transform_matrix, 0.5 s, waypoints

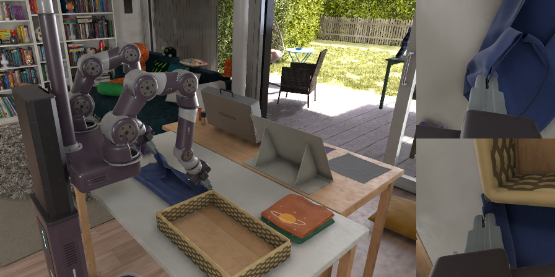R 419 -212 863, 52 -4 -85, -85 -1 -52, 2. L 360 127 928, 48 -10 -87, -86 -27 -44, 2. Base. Camera -378 -1197 1602, 58 72 -38, 78 -63 0
right matrix: -0.006 -0.852 0.524 0.419 -0.999 -0.015 -0.035 -0.212 0.038 -0.524 -0.851 0.863; gripper: 0.002
left matrix: 0.190 -0.857 0.480 0.360 -0.958 -0.270 -0.101 0.127 0.216 -0.440 -0.872 0.928; gripper: 0.002
base: 0.000 0.000 0.000

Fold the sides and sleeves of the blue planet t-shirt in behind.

right matrix: -0.010 -0.801 0.598 0.403 -0.999 -0.015 -0.037 -0.212 0.039 -0.598 -0.801 0.852; gripper: 0.005
left matrix: 0.268 -0.790 0.551 0.326 -0.910 -0.395 -0.123 0.128 0.315 -0.469 -0.825 0.900; gripper: 0.000
